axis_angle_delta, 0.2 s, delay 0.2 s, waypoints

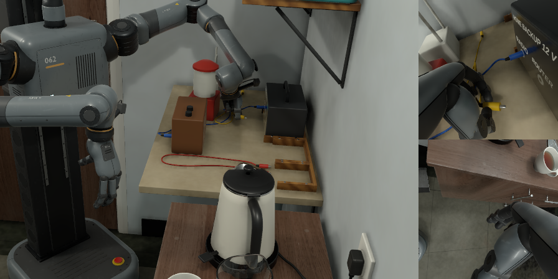R 504 -170 105, -55 -18 -82, 83 4 -56, 96, tips 17 -13 122, 29 106 124, 6 107 124, -18 107 121. L 388 494 34, 20 15 -97, 79 -61 7, 0, tips 15 -33 108, 25 -54 109, 6 -45 62, -14 -43 56. Base. Camera 1423 -713 798, -61 63 -48, 70 72 5

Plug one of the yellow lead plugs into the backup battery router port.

right position: 0.0 0.0 0.0; rotation: -0.96 -0.14 -0.25 0.2; thumb: 0.0 0.0 0.0; index: 0.0 0.0 0.0; middle: 0.0 0.0 0.0; ring: 0.0 0.0 0.0
left position: -0.8 0.6 0.1; rotation: 0.10 0.10 0.99 16.1; thumb: 0.4 -1.6 -0.8; index: -0.1 1.4 -1.0; middle: 0.0 0.0 0.1; ring: 0.0 0.0 0.0
base: 0.0 0.0 0.0
